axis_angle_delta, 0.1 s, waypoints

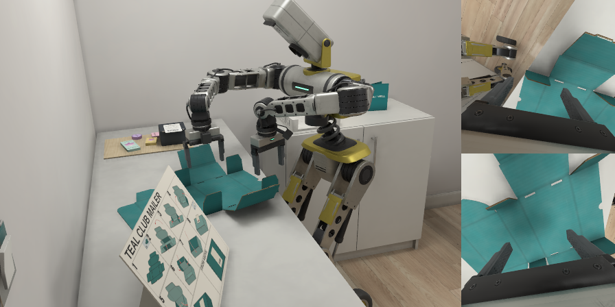R 543 -17 925, -3 2 -100, -98 21 3, 110. L 384 142 913, -6 0 -100, 100 3 -6, 96. Base. Camera 1266 1288 1534, -50 -79 -37, -83 55 -5

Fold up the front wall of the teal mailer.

right position: 0.3 2.2 -7.0; rotation: -0.10 -0.13 0.99 9.9
left position: -0.3 -0.5 -1.4; rotation: 0.02 -0.10 -1.00 3.6
base: 0.0 0.0 0.0
